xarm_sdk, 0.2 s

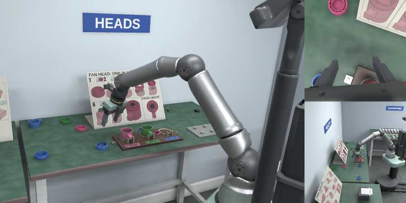R 703 -8 86, 35 0 -94, -1 -100 0, 69. Base. Camera -229 933 644, 56 -76 -32, -79 -61 6
arm.set_servo_cartesian([702.7, -7.5, 85.8, 180.0, -20.4, -0.3])
arm.set_gripper_position(530)
base.move(0.0, 0.0, 0.0)

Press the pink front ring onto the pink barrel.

arm.set_servo_cartesian([752.0, 12.2, 81.9, 179.7, -19.3, -7.8])
base.move(-0.1, 0.1, 0.0)
